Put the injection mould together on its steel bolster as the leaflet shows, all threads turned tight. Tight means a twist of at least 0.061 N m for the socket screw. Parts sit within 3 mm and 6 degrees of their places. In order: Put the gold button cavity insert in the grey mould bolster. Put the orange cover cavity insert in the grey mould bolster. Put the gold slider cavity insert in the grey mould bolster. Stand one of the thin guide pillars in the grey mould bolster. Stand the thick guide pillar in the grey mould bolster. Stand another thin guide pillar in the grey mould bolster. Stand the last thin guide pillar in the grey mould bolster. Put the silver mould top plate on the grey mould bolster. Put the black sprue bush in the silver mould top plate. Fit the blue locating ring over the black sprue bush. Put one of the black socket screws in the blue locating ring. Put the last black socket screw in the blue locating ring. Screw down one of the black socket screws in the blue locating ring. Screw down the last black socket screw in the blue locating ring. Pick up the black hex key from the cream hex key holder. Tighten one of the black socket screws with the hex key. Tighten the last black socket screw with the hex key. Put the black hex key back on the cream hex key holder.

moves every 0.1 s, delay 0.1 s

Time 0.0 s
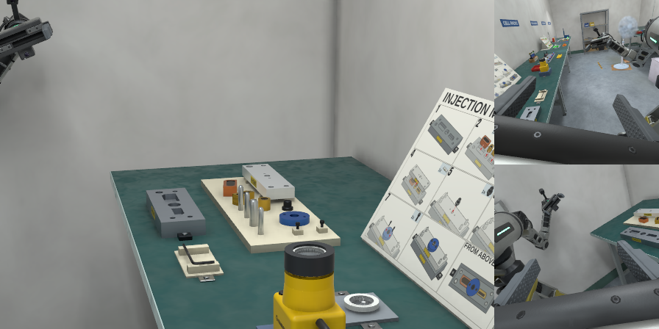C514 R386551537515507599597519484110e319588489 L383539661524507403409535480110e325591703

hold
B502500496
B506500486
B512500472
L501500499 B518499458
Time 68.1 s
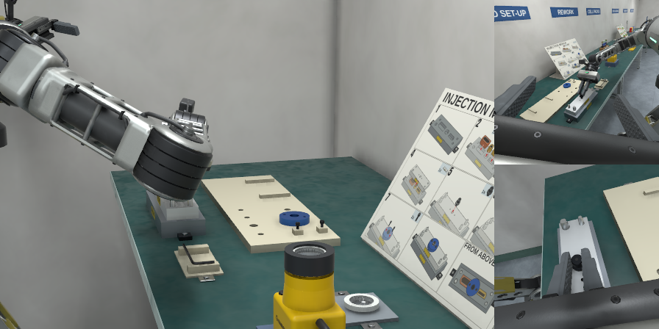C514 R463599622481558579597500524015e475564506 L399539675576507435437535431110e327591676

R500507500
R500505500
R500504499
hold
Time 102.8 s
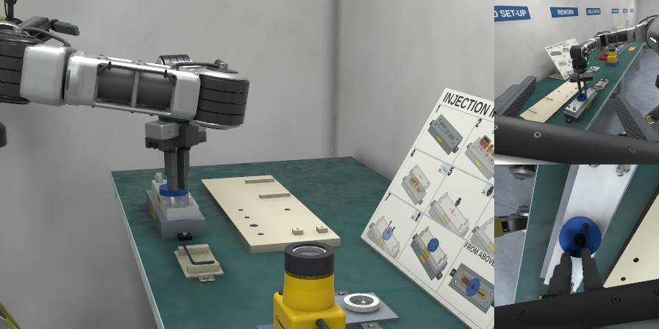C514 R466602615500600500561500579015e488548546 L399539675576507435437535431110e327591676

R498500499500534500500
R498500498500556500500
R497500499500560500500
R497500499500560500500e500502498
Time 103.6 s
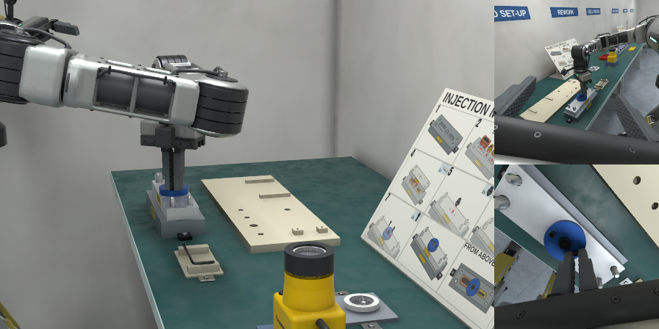C514 R464603614500600500591500459008e488551546 L399539675576507435437535431110e327591676

R501500500500466500500
R502500499500444501500
R503500499500440500500
R503500500500440500500
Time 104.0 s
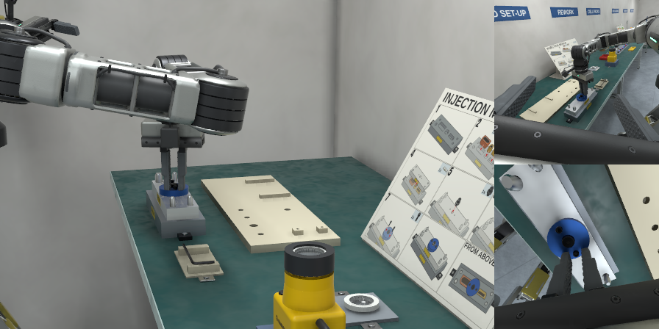C514 R465602614500600500600500504015e488551546 L399539675576507435437535431110e327591676

R503500501500440500500
R503500502500440500500
R502500502500448500485
R500500501500489500500
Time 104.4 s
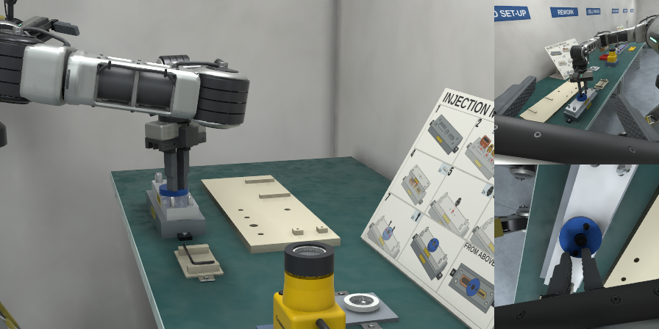C514 R466603615500600500561500579015e489548546 L399539675576507435437535431110e327591676

R499500499500534500500
R498500498500556500500
R497500499500560500500
R497500499500560500500
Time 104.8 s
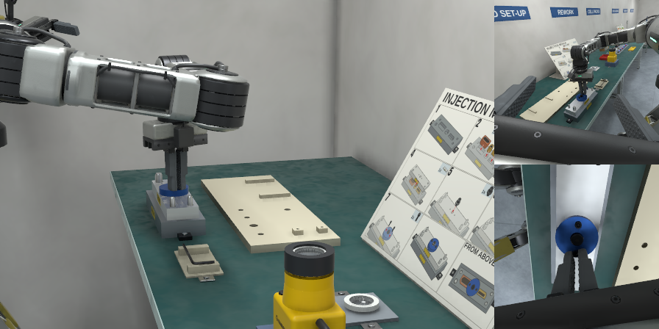C514 R466603614500600500590500544007e488549546 L399539675576507435437535431110e327591676

R497500500500560500500
R497500501500560500500
R497500501500552500510e500502500
R500500500500511500508
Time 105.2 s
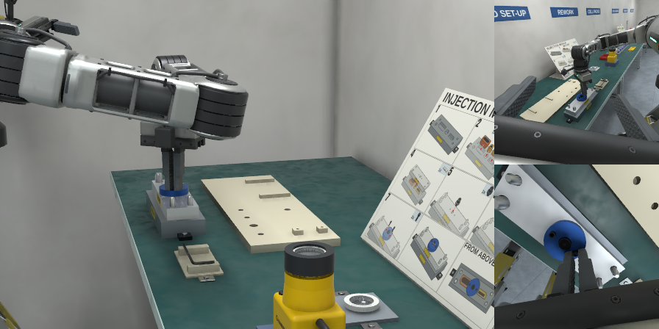C514 R464603614500600500591500458009e488552546 L399539675576507435437535431110e327591676

R502500499500466500500
R503500500500444500500
R503500500500440500500
R503500500500440500500
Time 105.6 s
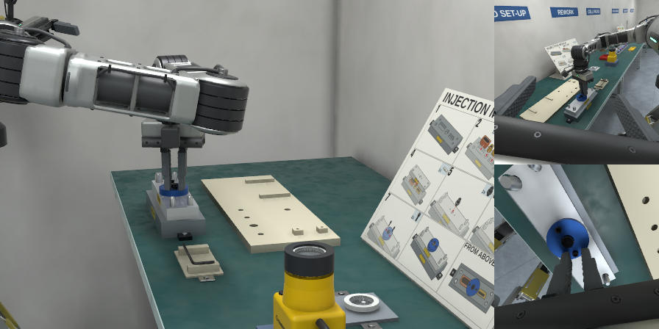C514 R465603614500600500600500504015e488550546 L399539675576507435437535431110e327591676

R503499501500440500500
R502500502500440500500
R501500502500448501485
R500500500500489501500
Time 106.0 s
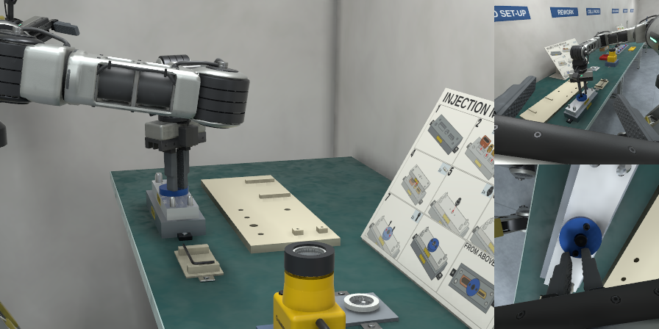C514 R466603615500600500561500579011e489548546 L399539675576507435437535431110e327591676

R499499499500534500500
R498499498500556499500
R498499499500560500500
R497499499500560500500
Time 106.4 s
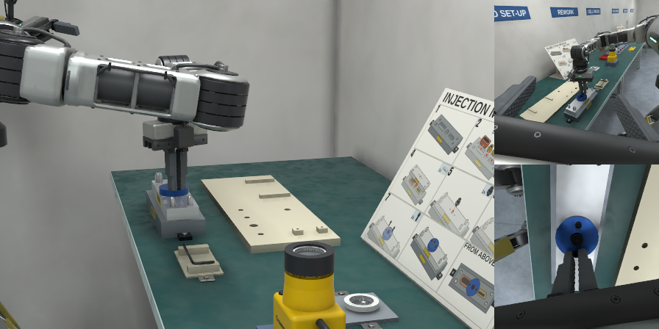C514 R466603614500600500590500544007e488549546 L399539675576507435437535431110e327591676

R497499500500560500500
R497499501500560500500
R497499501500552500510
R499499500500511500508
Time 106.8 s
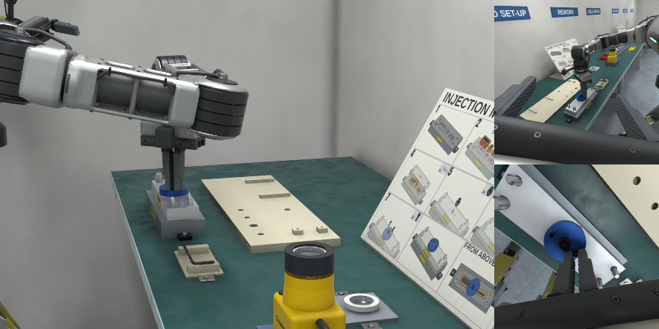C514 R465603614500600500591500458007e488552546 L399539675576507435437535431110e327591676

R501500499500466500500
R503501499500444500500e502490499
R503501500500440500500
R504500501500440500500
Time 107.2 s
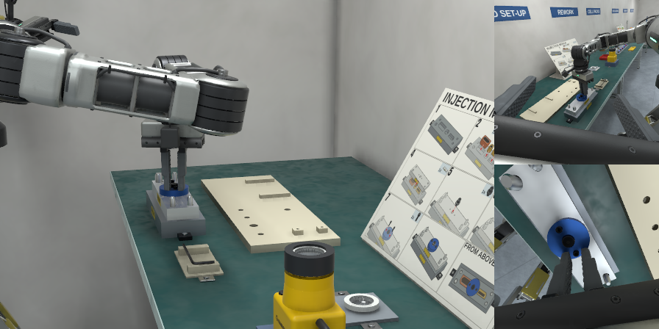C514 R465603614500600500600500504015e488551546 L399539675576507435437535431110e327591676

R503500501500440500500
R503499501500440500500
R502500502500444500500
R501500502500465500500
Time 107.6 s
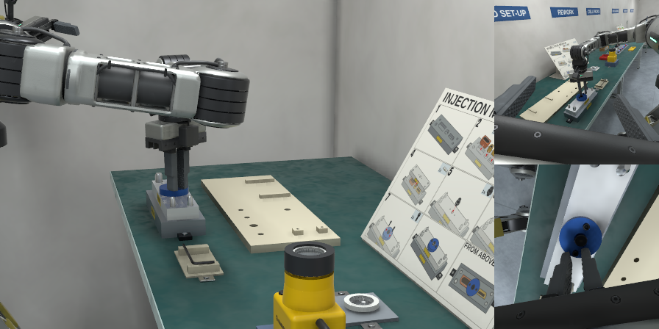C514 R466602615500600500560500580015e489548546 L399539675576507435437535431110e327591676

R500500501500487500500
hold
hold
R499500499500525500485
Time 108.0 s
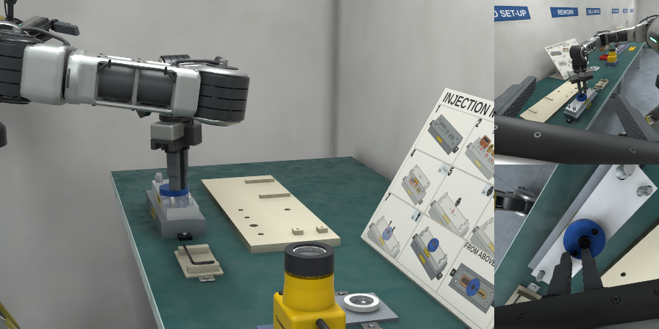C514 R467602615500600500542500591015e489547546 L399539675576507435437535431110e327591676

R498500498500550500500
R498500498500559500500
R497500498500559500500
R497500499500560500500
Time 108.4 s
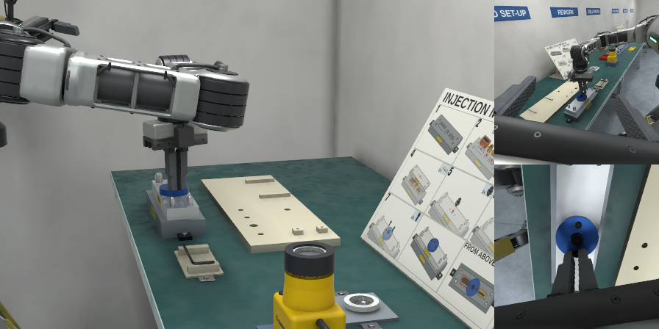C514 R466603614500600500590500544007e488549546 L399539675576507435437535431110e327591676

R497500500500560500500
R497500501500560500500
R498500501500552500510
R500500500500511500508
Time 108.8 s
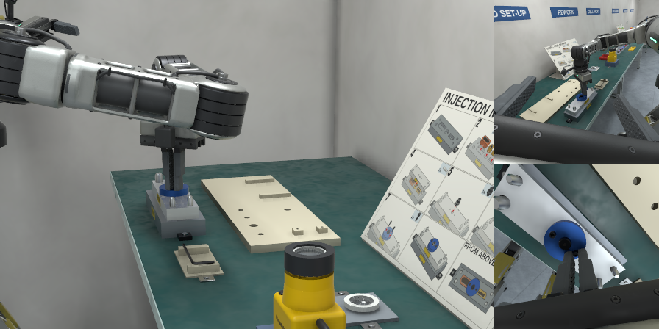C514 R465603614500600500591500459007e488552546 L399539675576507435437535431110e327591676

R501500499500466500500e502492498
R503500499500444500500
R503500500500440500500
R503500501500440500500
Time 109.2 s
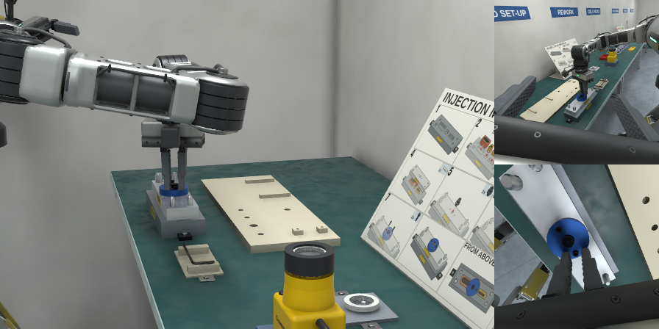C514 R465602614500600500600500504015e488550546 L399539675576507435437535431110e327591676

R503500501500440500500
R503500502500440500500
R502500502500448500485
R500500500500490500500
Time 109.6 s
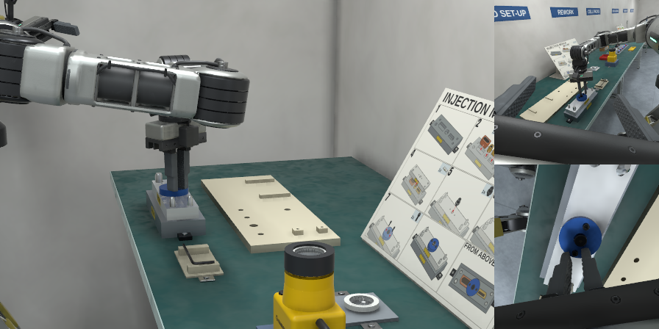C514 R466603615500600500561500580015e489548546 L399539675576507435437535431110e327591676

R498500499501534500500
R497500499500556500500
R497500499500560500500
R497500500500560500500
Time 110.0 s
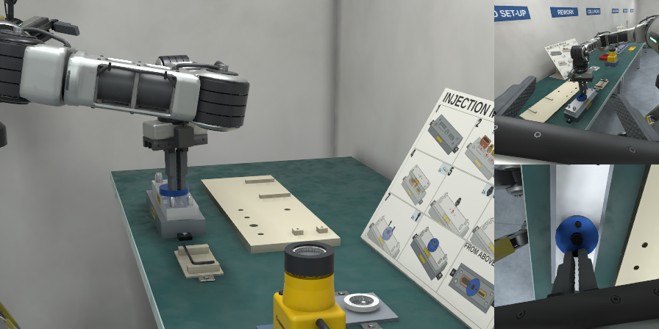C514 R466603614500600499590500543007e488549546 L399539675576507435437535431110e327591676

R497500500501560500500
R497499501500560500500
R498499501500552500510e499502503
R500499501500510500508
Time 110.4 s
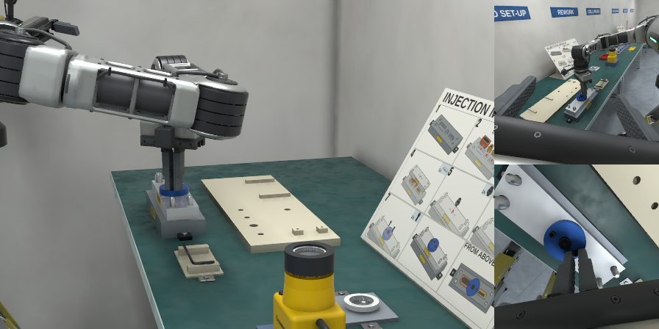C514 R464603614500600500591500458007e488552546 L399539675576507435437535431110e327591676

R502499500500466500500
R503501499500445500500
R503500499500440500500
R503500500500440500500
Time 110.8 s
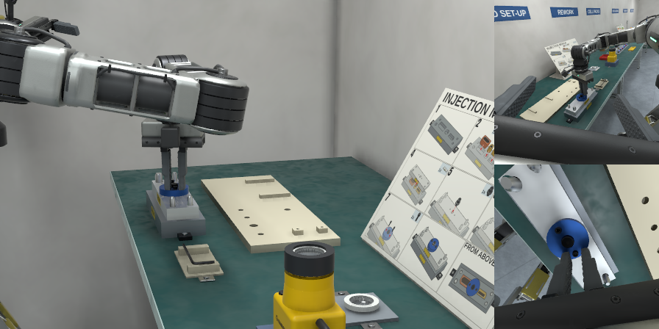C514 R465602614500600500600500504015e488550546 L399539675576507435437535431110e327591676

R503500501500440500500
R502500502500440500500
R502500502500448500485
R500500500500489500500
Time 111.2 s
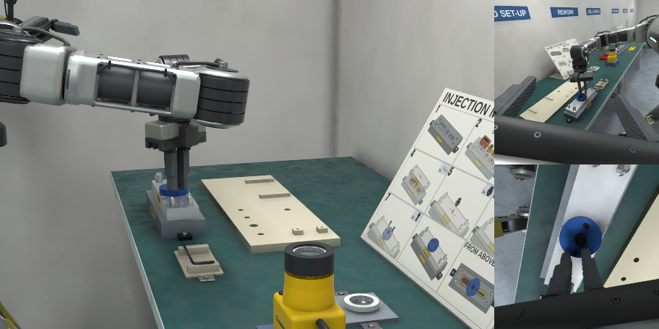C514 R466602615500600500561500579015e489548546 L399539675576507435437535431110e327591676

R498500499500534500500
R498500498500556500500
R497500499500560500500
R497500499500560500500
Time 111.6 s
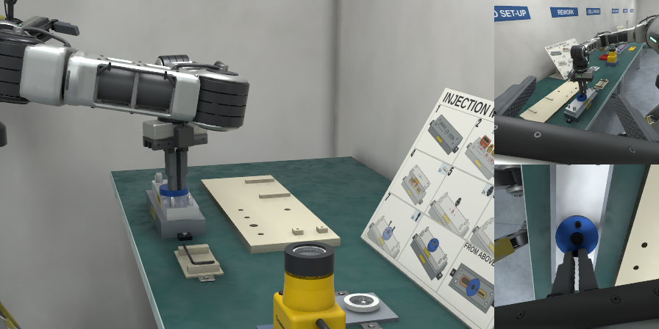C514 R466602614500600500590500543007e488549546 L399539675576507435437535431110e327591676

R497500500500560500500e500503499
R497500501500560500500
R498500501500552500510
R500500501500510500508
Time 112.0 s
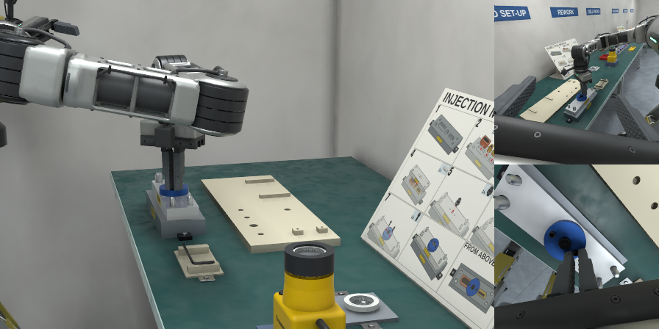C514 R464602614500600500591500458009e488551546 L399539675576507435437535431110e327591676

R501500500500466500500
R502500499500445500500
R503500499500440500500
R503500500500440500500
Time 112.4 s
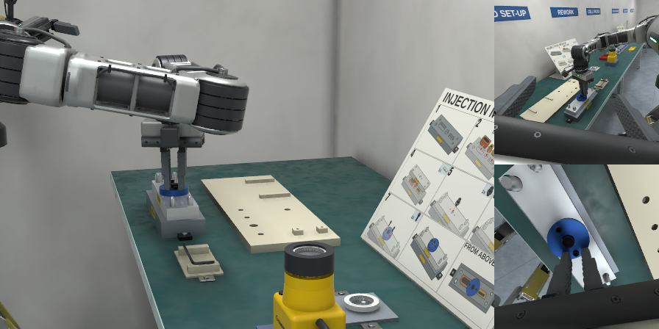C514 R465602614500600500600500504015e488550546 L399539675576507435437535431110e327591676

R503500501500440500500
R503500502500440500500
R502500502500448501485
R500500501500489501500
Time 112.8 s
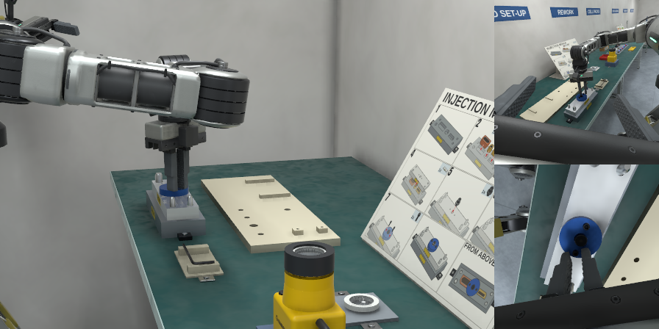C514 R466603615500600500561500579015e489548546 L399539675576507435437535431110e327591676

R499500499500534500500
R498500498500556500500
R497500499500560500500
R497500499500560499500
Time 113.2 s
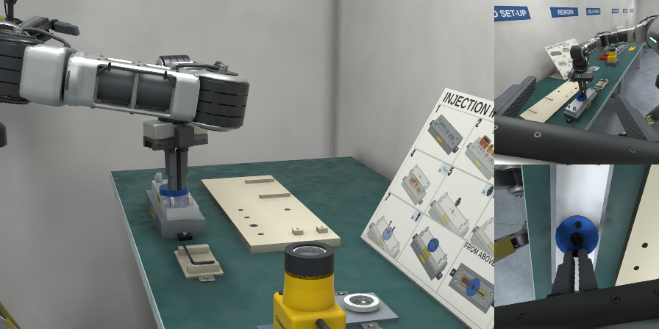C514 R466603614500600500590500543007e488549546 L399539675576507435437535431110e327591676

R497500500500560499500
R497500501500560500500e499504502
R497500501500556500500
R498500501500535500500
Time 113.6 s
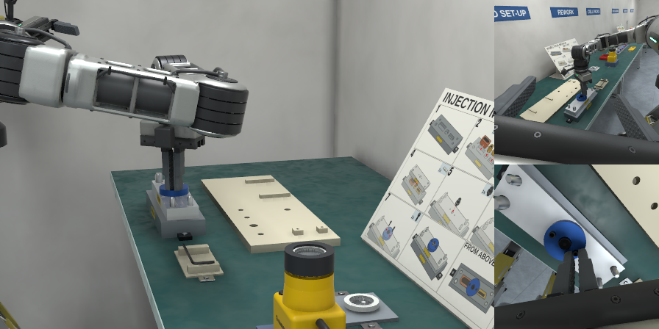C514 R464603614500600500591500458007e488552546 L399539675576507435437535431110e327591676

R499500500500513500500
R500500500
hold
R500500500500496500510
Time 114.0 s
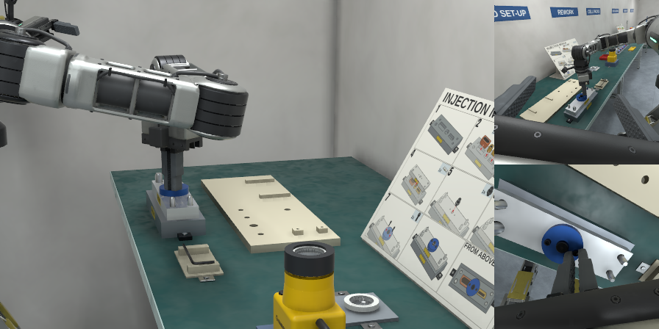C514 R464603614500600500580500440007e488552547 L399539675576507435437535431110e327591676

R501500500500475500508
R502500499500453500500
R503500499500442500500
R503499500500440501500
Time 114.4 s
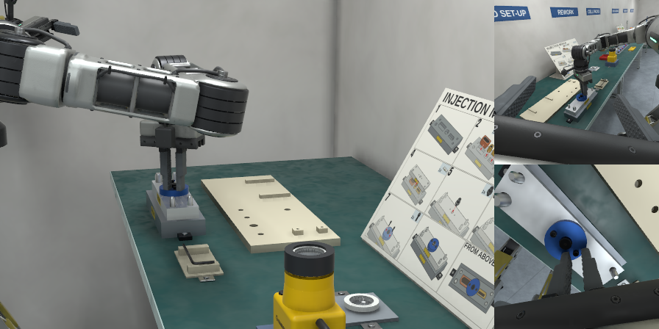C514 R465603614500600500598500482015e488551546 L399539675576507435437535431110e327591676

R503500500500440501500
R503500501500440500500
R503500502500440500500
R502500502500448500485
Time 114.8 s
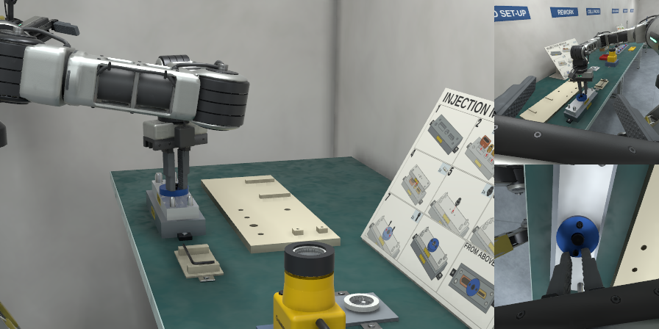C514 R466602615500600500576500565015e488549546 L399539675576507435437535431110e327591676

R500500500500489500500
R499500499500534500500
R498500498500556500500
R497500499500560500500e500501499
